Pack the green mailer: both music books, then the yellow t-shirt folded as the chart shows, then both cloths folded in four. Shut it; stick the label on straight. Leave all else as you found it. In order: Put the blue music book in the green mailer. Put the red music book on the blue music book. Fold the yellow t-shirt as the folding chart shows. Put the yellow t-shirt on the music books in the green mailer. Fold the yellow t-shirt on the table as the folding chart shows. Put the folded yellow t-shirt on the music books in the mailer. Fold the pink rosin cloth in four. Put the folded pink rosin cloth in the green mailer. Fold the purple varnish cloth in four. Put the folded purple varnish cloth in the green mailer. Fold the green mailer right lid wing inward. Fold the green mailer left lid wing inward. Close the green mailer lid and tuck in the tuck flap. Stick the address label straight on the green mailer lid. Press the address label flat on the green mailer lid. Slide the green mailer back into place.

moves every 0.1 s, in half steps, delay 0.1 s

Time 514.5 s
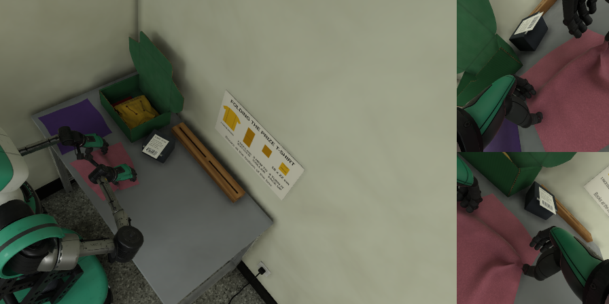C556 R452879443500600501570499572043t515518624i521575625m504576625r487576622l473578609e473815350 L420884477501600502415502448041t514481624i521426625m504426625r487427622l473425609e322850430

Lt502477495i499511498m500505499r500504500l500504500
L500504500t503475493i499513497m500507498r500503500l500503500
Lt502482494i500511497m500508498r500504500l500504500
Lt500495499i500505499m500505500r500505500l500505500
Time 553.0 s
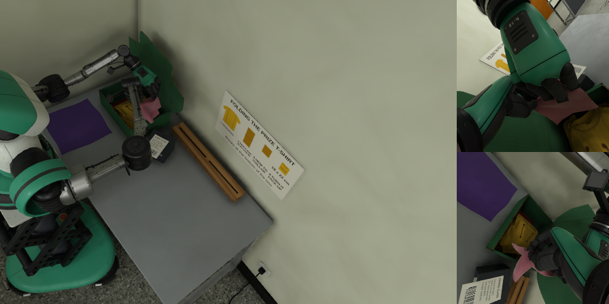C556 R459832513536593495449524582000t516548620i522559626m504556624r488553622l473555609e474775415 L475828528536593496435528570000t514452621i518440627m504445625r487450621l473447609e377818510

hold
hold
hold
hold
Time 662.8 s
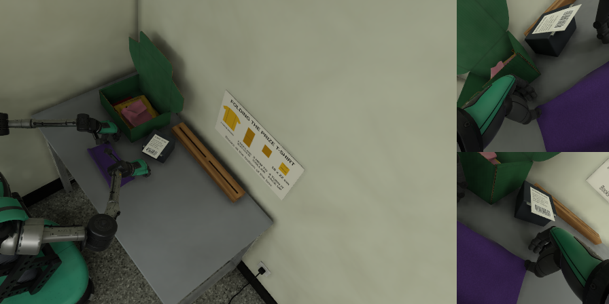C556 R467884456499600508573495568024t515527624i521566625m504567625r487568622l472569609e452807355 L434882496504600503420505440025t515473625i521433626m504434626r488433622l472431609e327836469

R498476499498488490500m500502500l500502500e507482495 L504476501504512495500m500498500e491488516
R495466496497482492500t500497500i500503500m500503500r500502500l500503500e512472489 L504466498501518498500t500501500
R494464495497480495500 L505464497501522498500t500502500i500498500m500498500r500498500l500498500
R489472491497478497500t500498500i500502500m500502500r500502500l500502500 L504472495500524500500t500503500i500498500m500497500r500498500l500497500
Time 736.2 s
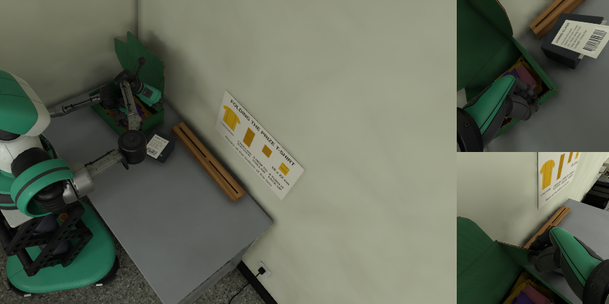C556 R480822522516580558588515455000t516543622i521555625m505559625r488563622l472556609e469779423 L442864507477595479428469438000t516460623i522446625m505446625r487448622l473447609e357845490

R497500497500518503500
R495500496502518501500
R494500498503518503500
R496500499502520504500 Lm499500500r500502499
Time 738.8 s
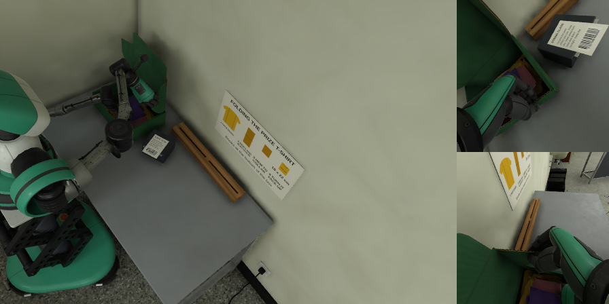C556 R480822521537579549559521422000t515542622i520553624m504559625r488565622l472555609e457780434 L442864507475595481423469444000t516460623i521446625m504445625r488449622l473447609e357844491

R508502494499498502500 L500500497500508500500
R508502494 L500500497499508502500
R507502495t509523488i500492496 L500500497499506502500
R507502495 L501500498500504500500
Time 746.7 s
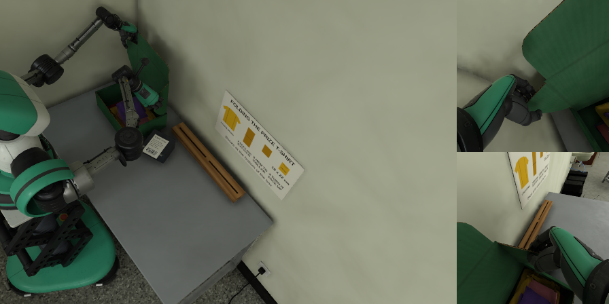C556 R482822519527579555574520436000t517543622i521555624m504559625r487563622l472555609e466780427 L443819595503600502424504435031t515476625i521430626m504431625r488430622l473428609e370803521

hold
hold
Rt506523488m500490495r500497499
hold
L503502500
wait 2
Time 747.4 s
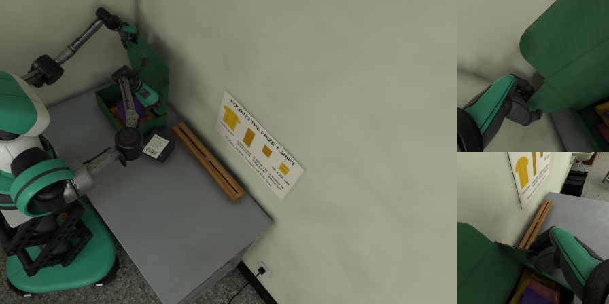C556 R482822519527579555574520436000t516543622i521555624m503559625r487562622l472555609e466780427 L443819595503600502424503435031t515476625i521430626m504431625r488430622l473428609e370803521

hold
R502502501500500503500 Lt500494500i500506500m500505500r500505500l500505500
hold
Lm500505500r500505500l500505500
Lt500493498i500503499m500502499
Lt499498500i500503500m500502500r500502500l500502500
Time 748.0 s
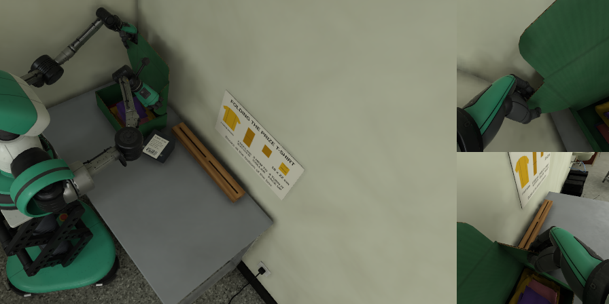C556 R482822519526579555574521436000t516543622i521555624m503559625r487562622l472555609e466780426 L443819595503600502424504435020t516471625i521436626m504436625r488435622l473434609e370803521

Lt499496500i500505500m500505500r500505500l500505500
Lm500504500r500505500
Lt500496500i500504500m500505500r500505500l500504500
Lt501490497i500505498m500502499
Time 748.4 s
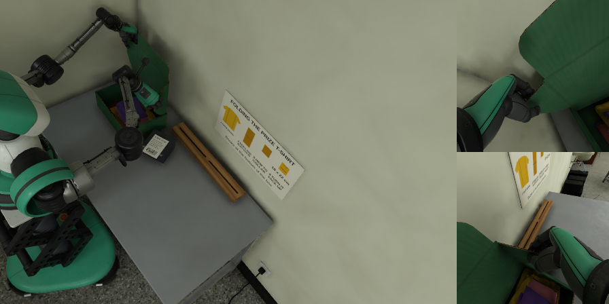C556 R482822519526579555574521436000t516543622i521555624m503559625r487562622l472555609e466780426 L443819595503600502424504435011t515466624i521441625m504440625r488440622l473438609e370803521

Lt500498500i500501500m500501500
Lt500497500i500504500m500504500r500505500l500505500
Lt500505501i500502501r500505500
Li500505500m500504500r500506500l500505500
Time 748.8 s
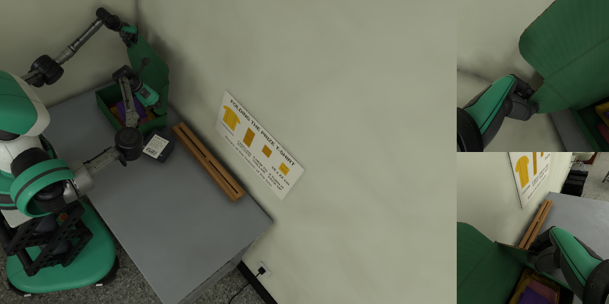C556 R482822519526579555574521436000t516543622i521555624m503559625r487562622l472555609e466780426 L443819595503600502424504435003t515462624i521444625m504444625r488444622l473442609e370803521

Li500505500m500505500l500504500
L500500500t500492498i500504498m500501499r500504499l500504500
Lt502480494i499508496m500503498
Lt503471488i499513493m500505497
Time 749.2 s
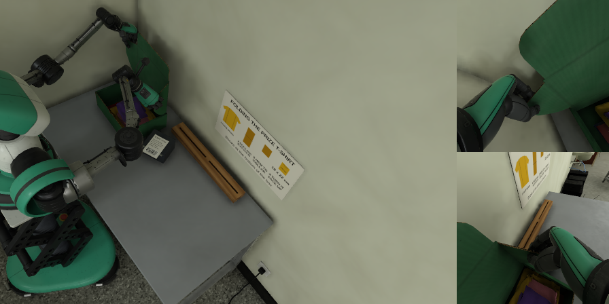C556 R482822519526579555574521436000t516543622i521555624m503559625r487562622l472555609e466780426 L443819595503600502424503435000t515463624i521448625m504447625r488449622l473447610e370803521

Lt503472487i499515493m500506497r501505498
Li498516492m500507496r501506497l500502500
Lt503473487m501507496
Li493515493m501506497
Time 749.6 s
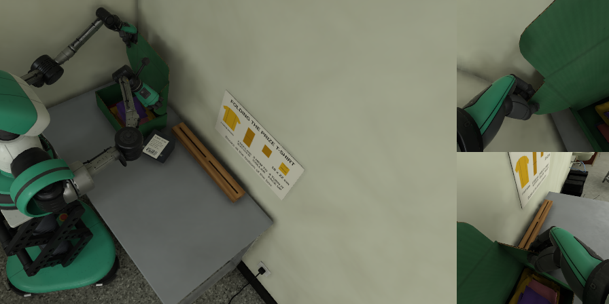C556 R482822519526579555574520436000t516543622i521555624m503558624r487562622l472555609e466780426 L443819595503600502424504435000t517461624i527449625m504448624r488449622l473449610e370803521

hold
hold
R500502500
Ri499490497m501490495r500499500
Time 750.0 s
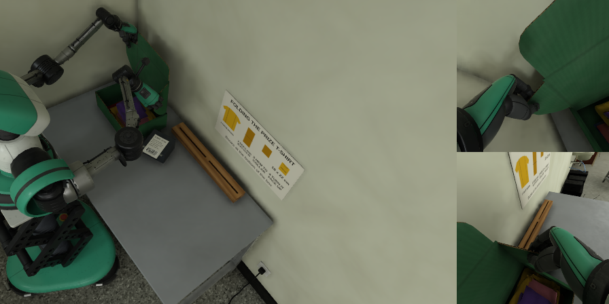C556 R482822519526579555574521436000t516543622i521555624m504558624r487562622l472555609e466780426 L443819595503600502424503435000t516460624i521448625m504448624r488448622l473450609e370803521

hold
L500500500500496500500
L498498499499490502500
L497498495499484502500
L497498495499482502500
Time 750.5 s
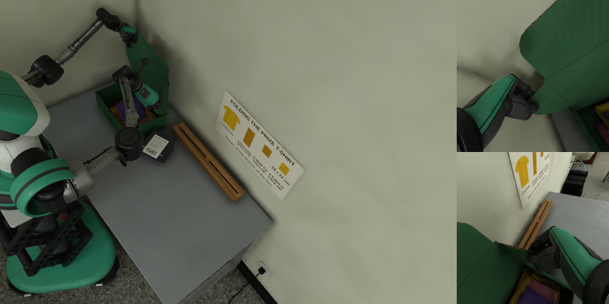C556 R482822519526579555574521436000t516543622i521555625m504558624r487563622l472555609e466780426 L443819594502600501428503431000t515460624i521448625m504448624r488448622l473450609e370804521

L494500495499478502500
L495498493499474502500
L494498492499472502500
L494498492499472502500
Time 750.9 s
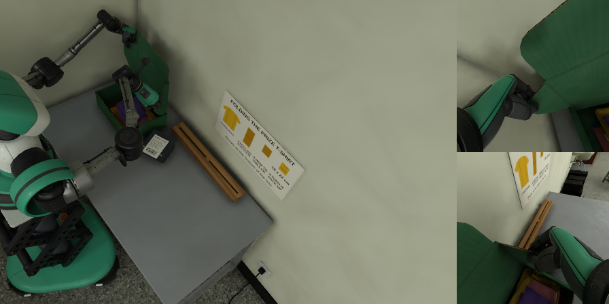C556 R482822519526579555574521436000t516543622i521554625m504558624r487563622l472555609e466780426 L441819593501600501440501420000t515460624i521449625m504448624r487447622l473450609e370806520

L494500492497472503500
L494498492497474503500
L495498490497472500500
L495498490497470500500i499514493r501508496
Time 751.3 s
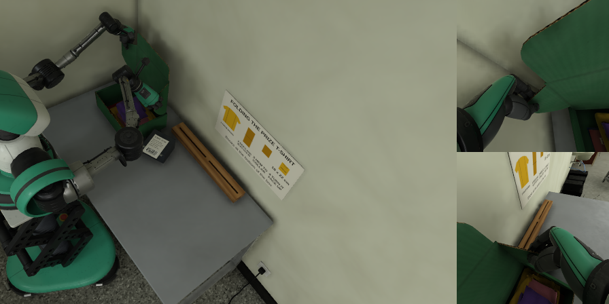C556 R482822519526579555574521436000t516543622i521554625m504558624r487563622l472555609e466780426 L440819591500600499457499410000t515461624i521449625m504447624r487446622l473450610e371807519

L496500489496470499500
L496498489494470498500
L498500487494470498500
L498500487495470496500
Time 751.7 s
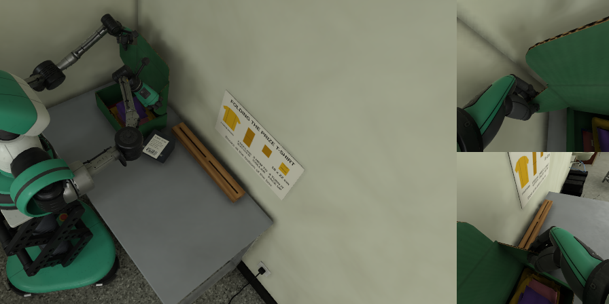C556 R482822519526579555574521436000t516543622i521555625m504558624r487563622l472555609e466780426 L439819589502600496477497403000t515462624i527451624m505448624r487447622l473450609e373808518

L498500487494472495500t504470486i493513494
L499500489494472495500
L499498489495472496500
L499500489495472496500i498512494
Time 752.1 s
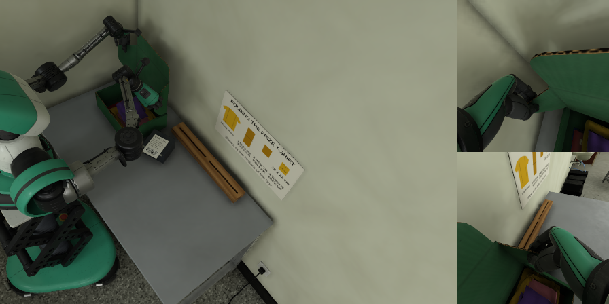C556 R482822519526579555574521436000t516543622i521555625m504558624r487563622l472555609e466780426 L438819587506600493496494400000t514462624i521450625m504448624r487447622l473450610e374808517

R500502503500502500500 L499500489494472495500
L499500489495472493500
R499502502502504501500 L501500490495474493500
R500502500 L499500492495476496500t506470485i496513493r502507497
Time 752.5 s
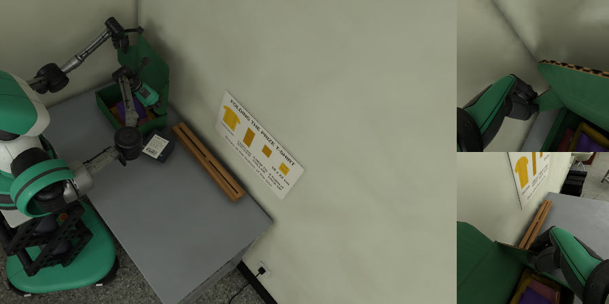C556 R482822519527579555573520435000t516543622i521555625m504558624r487563622l472555609e465780427 L438819584512599492515490402000t514462624i524451624m505448624r487447621l473450609e376809516

R502502501 L501500493495480496500
Rt506524488i499489495m501491496r500498500 L501500496498486496500
L501500498498492496500t506469485r501505498
hold
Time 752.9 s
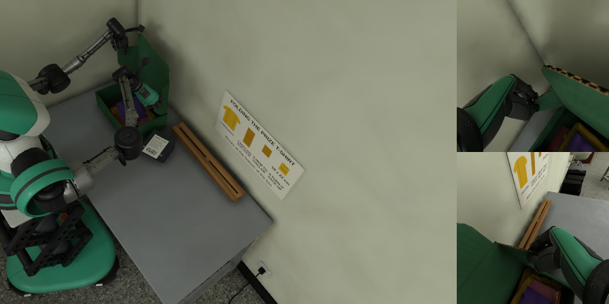C556 R482822519527579555573521434000t516543622i521554625m505558625r487563622l472555609e465780427 L438819583514599491524488404000t515462624i524451624m505448624r488447621l473450609e378808515

hold
R499502502500504500500 L501498498500492497500
R497502503 L501498496498486496500
R496502505500506500500 L501500493500482494500
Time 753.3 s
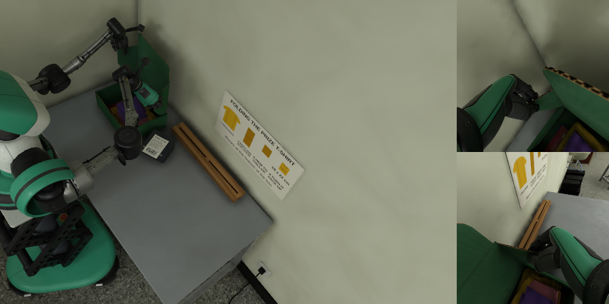C556 R482822519528579554572520433000t516543622i521554625m505558625r487563622l472555609e465780428 L438819582516598491528487405000t515462624i524451624m505448624r488447621l473450609e378808515

R496502505502508501500 L502500491498478493500
R493502505502510501500i499490496r500497499 L502500488498476493500
R493502505502510501500 L502500488498474493500
R494502508499510502500 L503498490499472492500
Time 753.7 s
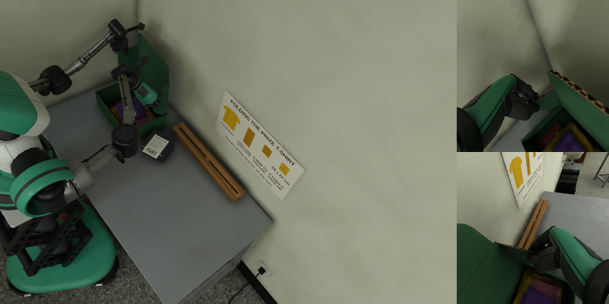C556 R481822520531579553567521429000t516543622i520555625m505558625r487562622l472555609e462780430 L439819580521598493542485411000t515462624i524451624m505448624r488447621l473450609e380809513

R495500506499512502500 L503498490499472492500t507468484m500505498
R494500508502512501500 L505498491500474494500
R492502509502510501500 L505498491500474494500
R492500509500512500500 L506498490501472493500
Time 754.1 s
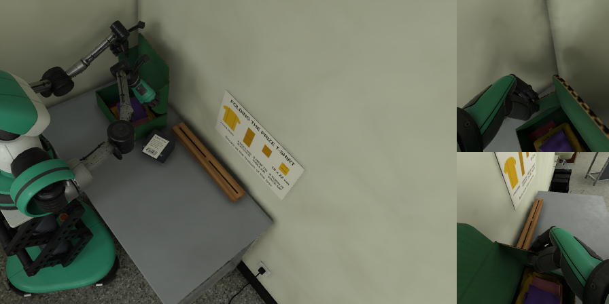C556 R480822521535579550562521424000t516543622i520555625m505558625r487562622l472555609e457780434 L440819578526597497557482420000t515462624i524451624m504448624r488447621l473450609e383809512

R491500511500512500500 L505498488501472493500
R491500511502512501500 L505498491501472493500
R492500509502512501500 L505498491501474493500
R495500506500510500500 L504498493502480494500
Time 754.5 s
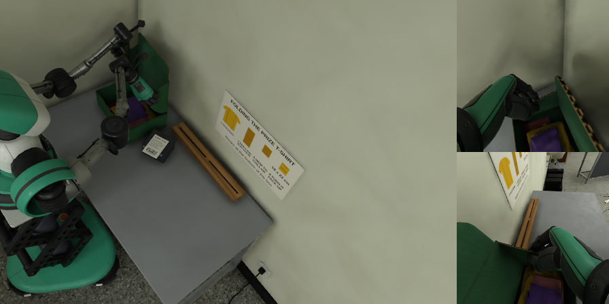C556 R478822523539579547555521419000t516543622i520555625m505559625r487563622l472555609e451780438 L441819577530595502571480432000t515462624i524451624m504448624r488447621l473450609e385808510

R496498505501506498500 L502498494501486496500
Lt508467483i495513493r500504498
R500500500502502501500
L501498498501498498500
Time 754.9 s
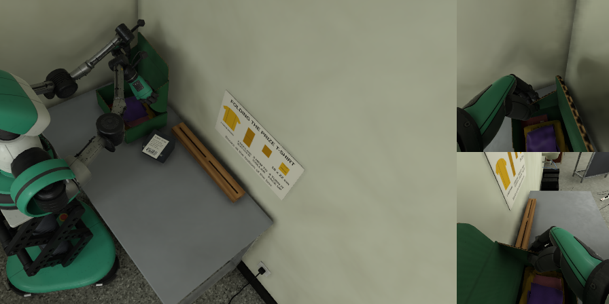C556 R478822524541579546553521418000t516543622i520555625m505559625r487563622l472555609e448780440 L441820576530595504574479436000t516463624i527452624m504449624r488448620l473450609e386808509

Li493515492r500503499
hold
hold
Li498512494
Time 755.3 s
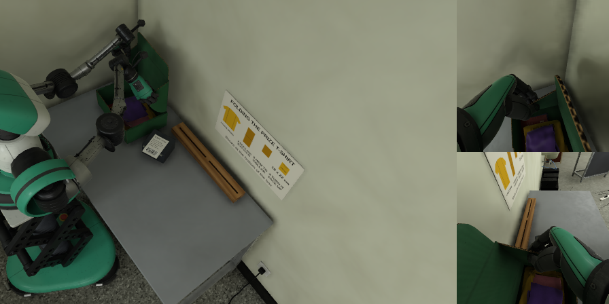C556 R478822524540579546553521418000t516543622i520555625m505559625r487563622l472555609e448780440 L442820576531595505574479437000t515462624i522450624m504448624r488448620l473450609e386808509

L498496499i499510495
hold
L497496500i498512494
hold
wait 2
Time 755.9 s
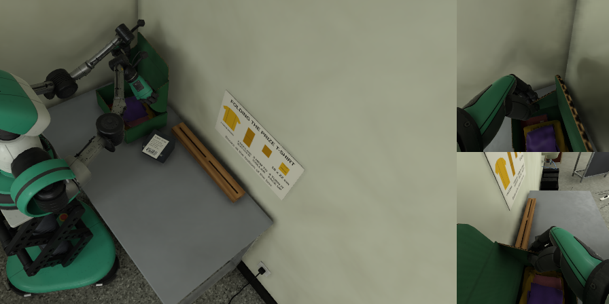C556 R478822524540579546553521418000t516543622i520555625m505559625r487563622l472555609e448780440 L441819576530595505574479436000t515462624i523450624m504448624r488447620l473450609e386808509

R491502498503500497500 L495498496504500495500i496513494
R483506496505500494500 L489500491505500491500
R477512493506498492500e516532493 L485504487508498488500
R477514491508500491500e513554490 L480506486509498487500i502508497m500506497
